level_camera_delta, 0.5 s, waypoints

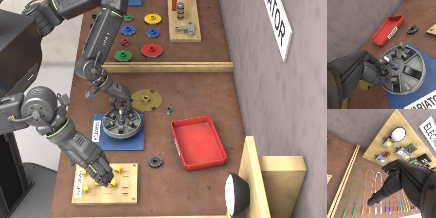R -156 893 713, 0 100 0, 92 0 -39, 81, tips 13 -10 103, 18 89 104, 3 90 105, -11 90 102, -24 88 86. L -126 1167 1181, 0 100 0, -100 0 -3, 12, tips 13 -22 105, 13 -56 106, 5 -37 62, -8 -34 55, -18 -33 50. Base. Camera 1235, 1 70 71, 100 -1 0

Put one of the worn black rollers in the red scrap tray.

R500500500 L500501500500500500490t500493500i500509500m500500500l500500500 B500500500
